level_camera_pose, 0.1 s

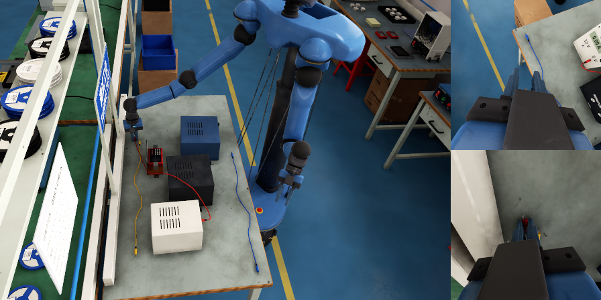R -376 1340 1457, 0 100 0, 94 0 34, 10. L 337 1136 918, -25 80 -55, -91 1 42, 30. Base. Camera 1352, 6 69 72, 100 -9 0
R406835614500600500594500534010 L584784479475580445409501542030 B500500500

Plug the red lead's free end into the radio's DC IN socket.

R406832614500600501594500534000
